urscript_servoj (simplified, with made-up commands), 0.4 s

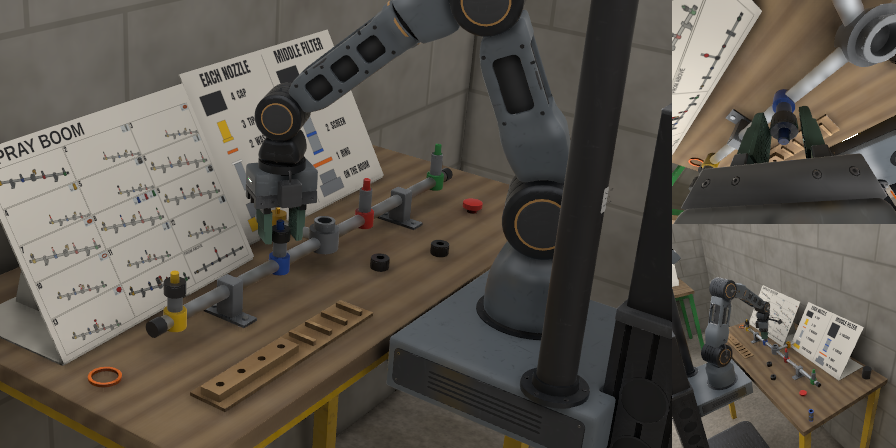R joints -23 14 118 0 49 56, 414 150 99, 0 -1 -100, -54 -84 1, 37. Torso joints 465. Base. Camera -529 1365 798, 52 -75 -41, -81 -59 5
servoj([-0.4033, 0.2432, 2.0583, -0.0072, 0.8476, 0.9818])
rq_move(155)
set_torso([0.465])
set_base([0.000, 0.000, 0.0000])

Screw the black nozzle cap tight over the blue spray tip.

servoj([-0.4030, 0.2422, 2.0595, -0.0038, 0.8472, 0.0193])
set_base([0.000, 0.000, -0.0001])
